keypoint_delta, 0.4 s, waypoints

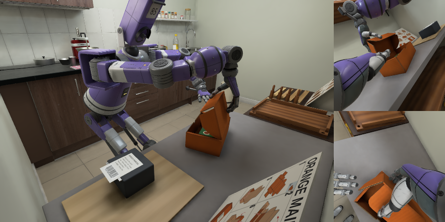R 251 309 747, -51 85 16, 81 53 -26, 84, tips 15 -2 124, 21 97 125, 4 97 125, -12 97 122. L 220 429 921, 5 85 -52, -13 52 84, 30, tips 55 -104 74, 27 -144 97, 4 -154 102, -18 -145 97. Base. Camera 1238, 0 43 90, 100 0 0

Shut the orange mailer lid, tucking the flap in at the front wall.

R501502500510506496487492504t501504500i500495501m500500500r500500500 L553513478481492482468492492t499500500i500500500m500501500r500500500
